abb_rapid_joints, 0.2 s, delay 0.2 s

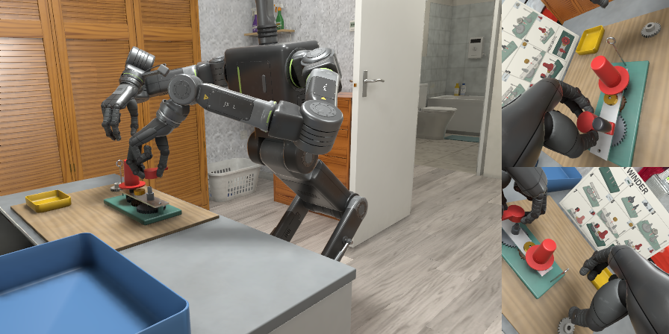R joints 82 41 -66 115 -122 84 -131, 497 -106 190, 0 0 -100, 94 34 0, 50, tips 15 14 124, 24 79 125, 6 79 125, -10 40 67, -21 39 60. L joints 67 36 -57 100 65 -71 6, 533 95 120, 0 0 -100, -68 74 0, 23, tips 15 -28 124, 24 -66 125, 6 -66 125, -10 -41 57, -21 -41 52. Torso joints 229. Base. Camera 996 966 361, -65 -72 -24, -74 68 -3
T_ROB_R: MoveAbsJ [82.0,40.7,-66.3,115.3,-122.0,83.7,-130.9], vmax, fine, tool0;
T_ROB_R: g_MoveTo 49.8;
T_ROB_R: Set_thumb [15.1,14.2,124.0];
T_ROB_R: Set_index [23.5,79.0,125.2];
T_ROB_R: Set_middle [6.0,79.0,124.8];
T_ROB_R: Set_ring [-9.7,39.9,66.5];
T_ROB_R: Set_little [-20.8,39.2,59.7];
T_ROB_L: MoveAbsJ [67.2,36.4,-56.6,100.2,65.2,-71.3,6.4], vmax, fine, tool0;
T_ROB_L: g_MoveTo 23.0;
T_ROB_L: Set_thumb [15.4,-28.1,123.8];
T_ROB_L: Set_index [24.2,-66.2,125.1];
T_ROB_L: Set_middle [5.5,-65.9,125.2];
T_ROB_L: Set_ring [-9.7,-41.0,56.9];
T_ROB_L: Set_little [-21.5,-41.0,51.6];
Set_torso [229.4];
Set_base [0.0,0.0,0.0];

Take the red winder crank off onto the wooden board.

T_ROB_R: MoveAbsJ [82.0,40.7,-66.3,115.2,-121.9,83.7,-130.9], vmax, fine, tool0;
T_ROB_R: g_MoveTo 50.2;
T_ROB_R: Set_thumb [15.3,13.9,124.0];
T_ROB_R: Set_index [23.4,79.2,125.3];
T_ROB_R: Set_middle [6.0,79.2,124.9];
T_ROB_R: Set_ring [-9.8,40.1,66.1];
T_ROB_R: Set_little [-21.3,39.2,59.6];
T_ROB_L: MoveAbsJ [65.2,41.2,-57.3,110.2,54.8,-74.6,27.4], vmax, fine, tool0;
T_ROB_L: g_MoveTo 8.2;
T_ROB_L: Set_thumb [18.4,-56.9,112.9];
T_ROB_L: Set_index [22.1,-51.1,120.0];
T_ROB_L: Set_middle [5.5,-49.8,119.2];
T_ROB_L: Set_ring [-10.2,-43.3,55.7];
T_ROB_L: Set_little [-21.2,-41.2,51.2];
Set_base [0.0,0.1,0.0];
